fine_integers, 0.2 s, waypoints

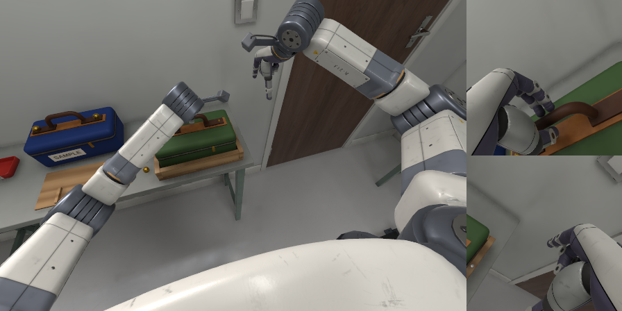R 598 -266 284, 0 0 -100, 100 0 0, 72, tips 15 -12 123, 16 105 124, 6 44 74, -10 40 66, -22 39 60. L 630 -29 188, 22 2 -98, -98 -3 -22, 19, tips 15 -29 124, 24 -63 125, 6 -64 125, -10 -43 56, -22 -42 51. Base. Camera 120 -22 632, 56 -18 -81, -30 -95 0
59816,-26579,28380,-22266,-22157,24,7188,1509,-1228,12299,1559,10548,12382,589,4371,7430,-1016,4042,6586,-2157,3905,5980,63003,-2853,18788,-21322,20686,-2141,1935,1507,-2937,12412,2381,-6332,12515,647,-6412,12496,-1028,-4322,5600,-2190,-4158,5089,0,0,0

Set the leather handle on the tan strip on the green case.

59828,-26605,28378,-22266,-22156,24,7172,1492,-1200,12307,1574,10563,12423,591,4370,7420,-1022,3976,6602,-2079,3859,5946,63000,-2862,18818,-21321,20688,-2141,3144,1507,-2299,12413,2379,-6995,12527,644,-7033,12501,-1026,-4153,6073,-2141,-3996,5566,0,-15,0
